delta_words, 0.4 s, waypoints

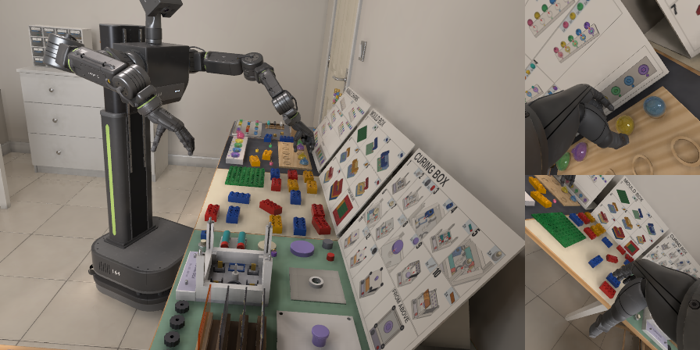R -219 348 1033, 0 100 0, 100 0 6, 81, tips 13 -10 103, 18 89 104, 3 90 105, -11 90 102, -24 88 86. L 197 467 1497, 0 100 0, -100 0 -9, 31, tips 13 -9 105, 12 -68 105, 5 -36 62, -9 -34 55, -18 -33 50. Base. Camera 515, 3 36 93, 100 -8 0

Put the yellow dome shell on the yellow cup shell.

R right 0 tipaway 0t500500500 L down 25 tipright 1 close 1t500500500i500501500m500500500r500500500l500500500 B500500500
